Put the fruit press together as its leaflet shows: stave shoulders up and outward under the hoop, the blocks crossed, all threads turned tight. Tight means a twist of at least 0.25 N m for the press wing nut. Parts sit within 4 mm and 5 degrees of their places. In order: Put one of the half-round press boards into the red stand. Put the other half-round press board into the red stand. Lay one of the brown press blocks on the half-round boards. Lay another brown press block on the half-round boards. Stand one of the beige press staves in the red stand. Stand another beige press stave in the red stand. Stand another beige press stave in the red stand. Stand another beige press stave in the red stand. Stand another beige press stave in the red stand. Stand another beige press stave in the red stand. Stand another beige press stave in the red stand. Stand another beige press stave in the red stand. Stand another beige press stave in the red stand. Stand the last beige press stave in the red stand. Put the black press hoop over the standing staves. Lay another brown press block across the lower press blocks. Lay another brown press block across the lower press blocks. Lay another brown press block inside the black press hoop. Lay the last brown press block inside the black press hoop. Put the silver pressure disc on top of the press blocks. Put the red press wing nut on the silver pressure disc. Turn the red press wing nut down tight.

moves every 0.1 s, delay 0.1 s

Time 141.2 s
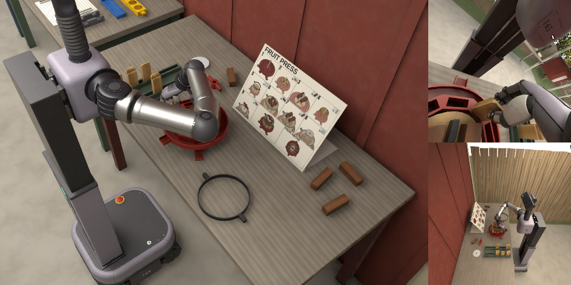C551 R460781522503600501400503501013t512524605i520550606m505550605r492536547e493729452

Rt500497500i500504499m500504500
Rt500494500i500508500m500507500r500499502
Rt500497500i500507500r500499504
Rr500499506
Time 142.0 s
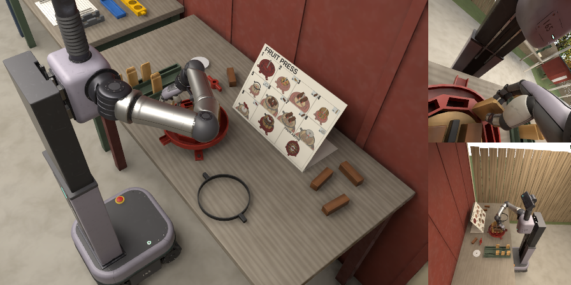C551 R460781522503600501400503501027t512520605i520559606m505558605r492534554e493729452

hold
hold
R499486501
R499472501
R499458501
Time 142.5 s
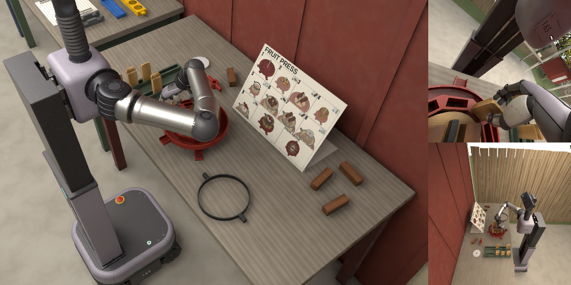C551 R460779522503600501400503501027t512520605i520559606m505558605r492534555e493729452

R499453500e501485499
R499459500e501488499
R499469500e500492501
R500482501
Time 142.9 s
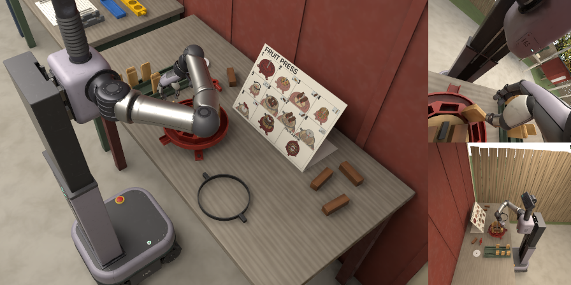C551 R460764522503600501400503501027t512520605i520559606m505558605r492534555e493724451

hold
hold
hold
B499500500
B493504500
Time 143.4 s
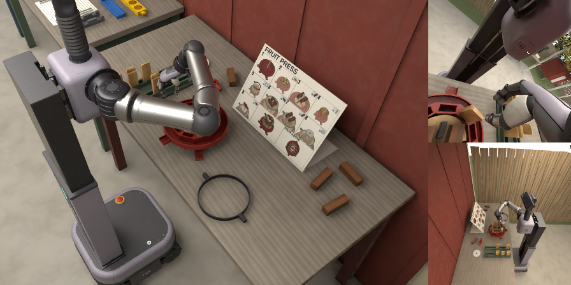C551 R461761522503600501400503501027t512520605i520559606m505558605r492534555e493722452

B482512500
B469521500
B460527500
B454531500
